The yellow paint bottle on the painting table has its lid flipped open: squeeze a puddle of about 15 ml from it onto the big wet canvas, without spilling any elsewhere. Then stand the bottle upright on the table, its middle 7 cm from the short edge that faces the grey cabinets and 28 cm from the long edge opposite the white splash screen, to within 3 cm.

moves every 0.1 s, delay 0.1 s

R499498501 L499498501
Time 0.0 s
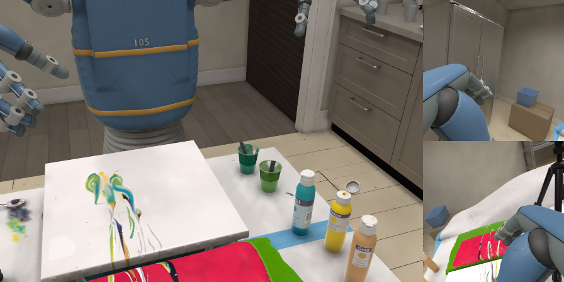C529 R421573439576565505503504400154t526483696i537667699m507668700r478668694e306489549 L586560533506567426409534523154t526517696i537333699m507332700r478331694e609540684

hold
L499498501i502500500m501500500r500517502
R499499501 Li503500500m502500500r500566490
Li504500500m503500500r502594454
Lm503500500r504581417
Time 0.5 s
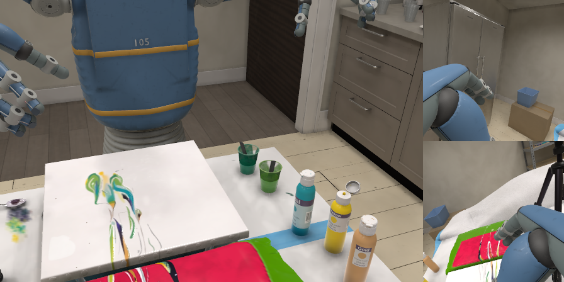C529 R421573439576565505503504400154t526483696i537667699m507668700r478668694e306489549 L586560533506567426409534523154t526517696i539333699m508332700r478376692e609540684

Lr504538425
hold
hold
L499499500t500499500i500502501m500501500r500500497
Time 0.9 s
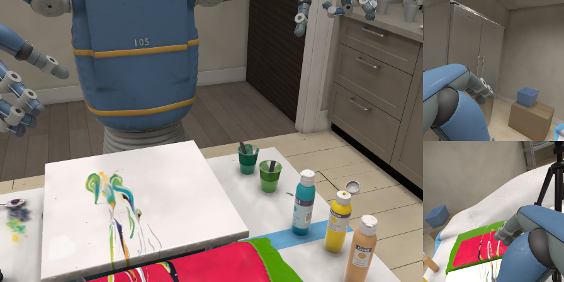C529 R421573440576565505503504400154t526483696i537667699m507668700r478668694e306489549 L586560533506567426409534523154t526518696i541333699m511332700r482435608e609540684

L500504493t500491502i500513501m500509500
L501510484t500487502i500515501m500512500
L502519471500501500500t500486502i501512500m500512500
L504526460500502501500i501510499m500512500
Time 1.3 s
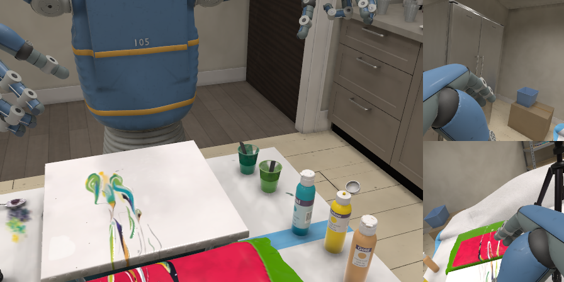C529 R421573440576565505503504400154t526483696i537667699m507668700r478668694e306489549 L586562529506567426409534523138t526509698i541347700m511342700r482435607e609538682

L505530452500504502500i500511500m500512500
L505533448500505503500t500499498i500512500m500512500
L506534448500507503500t500498498i500511500m500512500
L506534448500508504500t500493499i500505500m500511500
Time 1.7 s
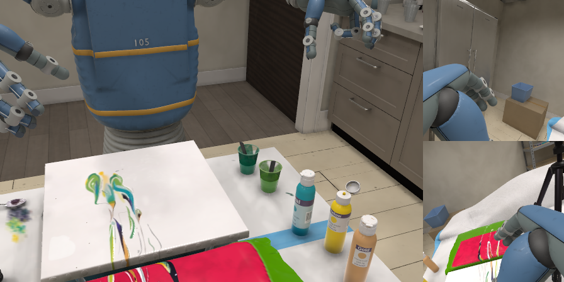C529 R421573439576565505503504400154t526483696i537667699m507668700r478668694e306488549 L588573513501568427409532528117t527501698i542360700m511357700r482435606e608530671

L506534448500509505500t500489500i500504500m500505500e497495457
L506534447500509505500t500489500m500504500
L506534447500509505500t500495500i500501500m501500500
L506535447500510505500t500496500i500504500m500505500r500500499
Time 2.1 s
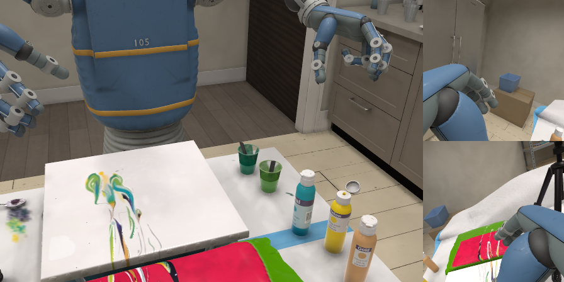C529 R421573439576565505503504400154t526483696i537667699m507668700r478668694e306488549 L589586494489569428411526538099t527490698i542366700m511365700r482435606e607527658

L506535447500510506500i500501500m500501500r500501500
L506535447500510506500t500496500r500500501
L506534447500511506500t500495500i500501500m500501500r500500499
L505534447500511506500t500488500i500505500m500506499r500499496e489515444
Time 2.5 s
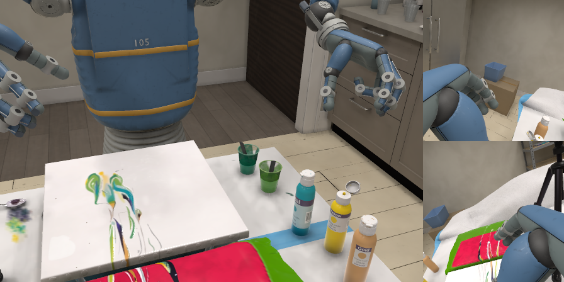C529 R421573439576565505503504400154t526483696i537667699m507668700r478668694e306488550 L591599475474569432416518551094t527486698i542367700m511367700r482436607e605526643

L505535447500512507500t500499500i500499500m500499500r499500500e487519443
L504536447500512507500r500500502
L503536449501513508500
L502534451501514508500m500499500
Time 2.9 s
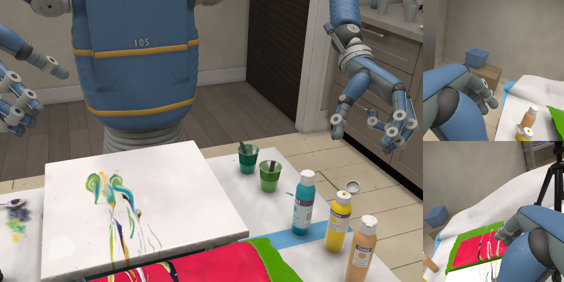C529 R421573439576565504503503400154t526483696i537667699m507668700r478668694e306488550 L591611457456567439424510565090t527483698i542367700m511367699r481435606e601529624

L500531455501513507500
L498527458500512506500
L495524465500508504500
L493520474499504502500
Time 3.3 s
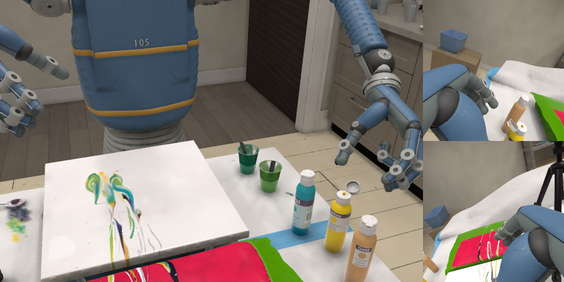C529 R421573439576565504503504400154t526483696i537667699m507668700r478668694e306488550 L590623442439563452438500579092t527484698i542366700m511366699r482435607e589535600

L492513483
hold
hold
hold
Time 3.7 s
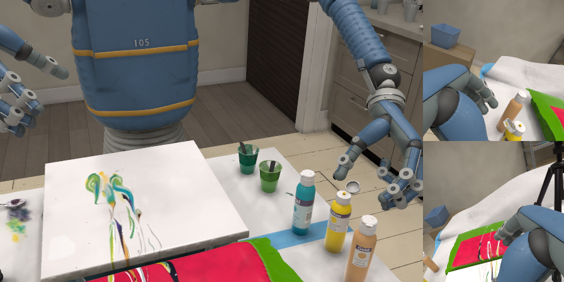C529 R421573439576565505503504400154t526483696i537667699m507668700r478668694e306488550 L588628436437561453440500580092t527484698i542366700m511366699r482435607e583543590

hold
hold
hold
L499499502
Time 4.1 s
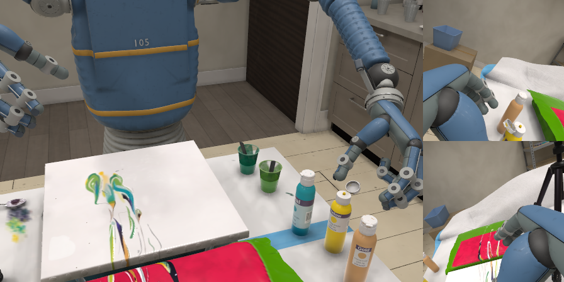C529 R421573439576565505503504400154t526483696i537667699m507668700r478668694e306488550 L588628436438562452439501580092t527484698i542366700m511366699r482435607e584543591

L500498503
L500497504
hold
hold
hold
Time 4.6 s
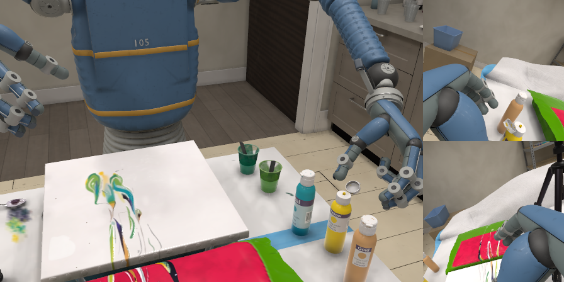C529 R421573439576565505503504400154t526483696i537667699m507668700r478668694e306488550 L588627436438562452439501579092t527484698i542366700m511366699r482435607e584543591

L495507499t500497500i500503500m500503500
L490515495t500488500i500512500m500512500
L481527490501500501500i500512500m500512500
L476531486t500489500i500512500m500512500
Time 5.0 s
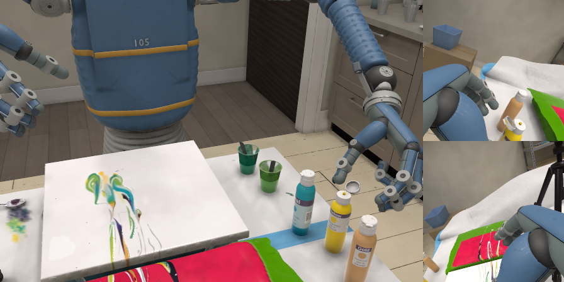C529 R421573439576565505503504400154t526483696i537667699m507668700r478668694e306488550 L587631435437562452440500580079t527478698i542373700m511373700r482435607e584544590

L476529486t500491500i500505500m500505500
L480524488t500498500i500505500m500505500
L485516491t500498500
L488513494m500501500r500500499
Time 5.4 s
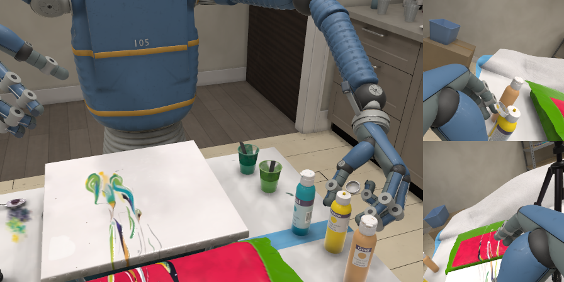C529 R421573439576565505503504400154t526483696i537667699m507668700r478668694e306488550 L579641430437562453440499580061t527469698i542382700m511382700r482435607e579553585

L489510494t500492498i500504499m500504499r500500497
L489511495t500498500i500501500m500501500r500500499
Lt500494499i500503499m500504499r500500498
L496503499t500502501i500498501m500499501r500500502
